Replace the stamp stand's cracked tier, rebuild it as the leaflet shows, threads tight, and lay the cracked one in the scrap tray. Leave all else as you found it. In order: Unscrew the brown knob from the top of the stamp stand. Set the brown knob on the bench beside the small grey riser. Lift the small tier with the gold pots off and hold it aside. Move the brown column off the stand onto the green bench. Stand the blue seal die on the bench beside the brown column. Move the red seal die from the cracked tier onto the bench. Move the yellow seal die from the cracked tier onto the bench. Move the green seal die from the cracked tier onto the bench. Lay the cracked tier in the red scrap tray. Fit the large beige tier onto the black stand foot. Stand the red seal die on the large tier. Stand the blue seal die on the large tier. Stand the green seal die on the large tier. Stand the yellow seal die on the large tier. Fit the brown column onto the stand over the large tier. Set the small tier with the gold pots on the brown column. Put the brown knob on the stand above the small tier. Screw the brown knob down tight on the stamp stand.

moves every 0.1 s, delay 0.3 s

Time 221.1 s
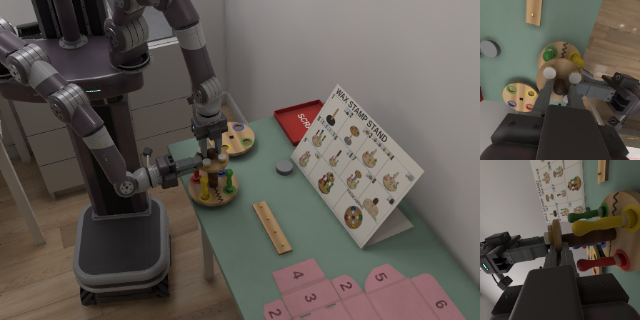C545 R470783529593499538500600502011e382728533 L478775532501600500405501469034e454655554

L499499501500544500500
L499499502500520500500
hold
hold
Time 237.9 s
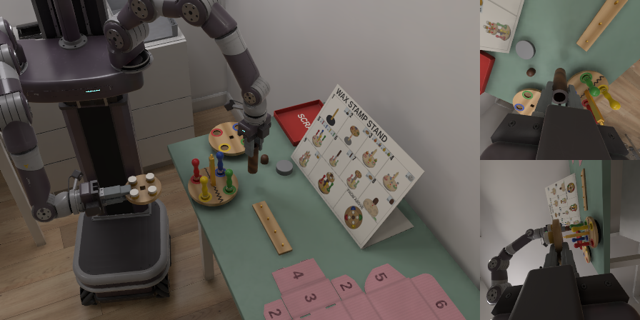C545 R423778496597500525500600502011e354715509 L512784541500600500431500428029e473669560

L503512502
L500505501
hold
hold
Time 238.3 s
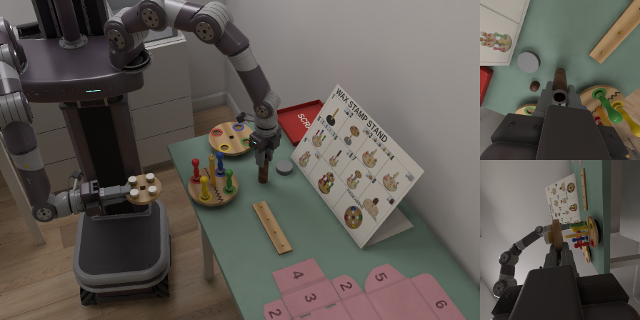C545 R423778496597500525500600502011e353715509 L519797543500600500431500428029e481682560

hold
L499500501500500500517
hold
hold
hold
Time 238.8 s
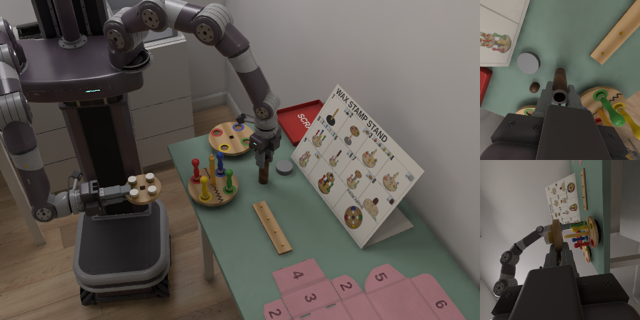C545 R423778496597500525500600502011e353715509 L519797543501600500431500428029e481684560

L499496501
L498491501
L498484501
L498476501
